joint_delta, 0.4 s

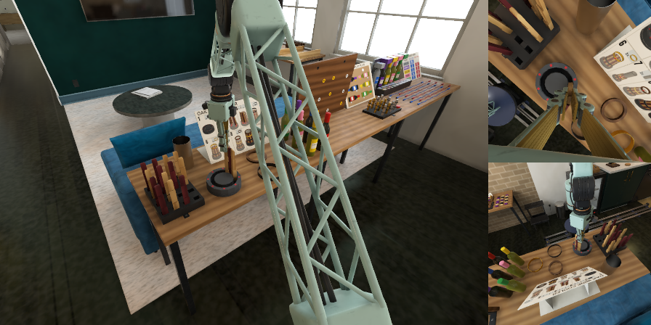R joints 21 50 78 0 52 -59, 890 -333 190, 0 0 -100, 61 -79 0, 8. Torso joints 152. Base. Camera 51 159 810, 65 -47 -59, -59 -81 0

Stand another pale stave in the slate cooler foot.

R500501501499497501517 B500500500
